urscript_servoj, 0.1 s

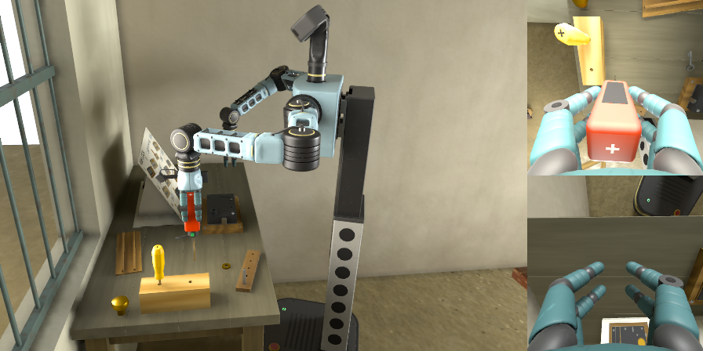R joints 91 55 -118 104 82 -63 -60, 445 -260 101, 1 -1 -100, -34 94 -1, 28, tips 19 -22 131, 19 22 131, -19 22 131, -19 -22 131. L joints 85 105 -86 115 -90 89 -58, 331 484 249, -1 2 -100, 37 -93 -2, 34, tips 19 24 130, 19 -26 131, -19 -27 131, -19 23 130. Torso joints 805. Base. Camera -80 1470 830, 19 -90 -40, -98 -22 2
servoj([1.5817, 0.9675, -2.0629, 1.8138, 1.4349, -1.1024, -1.0416]) # right
rq_move(191) # right
set_thumb([0.019, -0.022, 0.131]) # right
set_index([0.019, 0.022, 0.131]) # right
set_middle([-0.019, 0.022, 0.131]) # right
set_ring([-0.019, -0.022, 0.131]) # right
servoj([1.4766, 1.8285, -1.5010, 2.0150, -1.5727, 1.5559, -1.0090]) # left
rq_move(179) # left
set_thumb([0.019, 0.024, 0.130]) # left
set_index([0.019, -0.026, 0.131]) # left
set_middle([-0.019, -0.027, 0.131]) # left
set_ring([-0.019, 0.023, 0.130]) # left
set_torso([0.805])
set_base([0.000, 0.000, 0.0000])

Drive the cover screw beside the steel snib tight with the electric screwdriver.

servoj([1.5817, 0.9684, -2.0630, 1.8148, 1.4343, -1.1018, -1.0414]) # right
rq_move(190) # right
set_thumb([0.019, -0.023, 0.131]) # right
servoj([1.4578, 1.7381, -1.4768, 2.1422, -1.5692, 1.5613, -0.7942]) # left
rq_move(212) # left
set_thumb([0.018, -0.015, 0.107]) # left
set_index([0.019, 0.030, 0.086]) # left
set_middle([-0.019, 0.029, 0.086]) # left
set_ring([-0.019, -0.029, 0.088]) # left
set_base([0.000, 0.000, 0.0001])
